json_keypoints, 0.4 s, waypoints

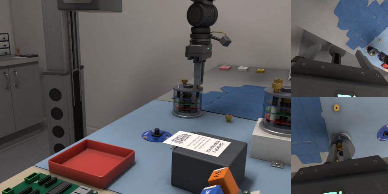R 523 -345 939, 0 0 -100, -30 -95 0, 18. L 626 91 1248, 0 0 -100, 0 -100 0, 110. Base. Camera 515 -1281 1130, -17 95 -26, 98 18 1
{"right": {"points": [523.2, -345.1, 1059.0, 528.7, -327.2, 939.0, 517.4, -363.2, 939.1]}, "left": {"points": [626.1, 91.0, 1368.4, 625.9, 26.0, 1248.4, 626.0, 156.0, 1248.4]}, "base": [0.0, 0.0, 0.000]}

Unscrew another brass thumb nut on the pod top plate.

{"right": {"points": [522.0, -345.8, 1058.8, 511.9, -332.8, 938.8, 532.5, -358.4, 938.8]}, "left": {"points": [626.4, 90.6, 1368.3, 626.2, 25.5, 1248.3, 626.2, 155.5, 1248.3]}}
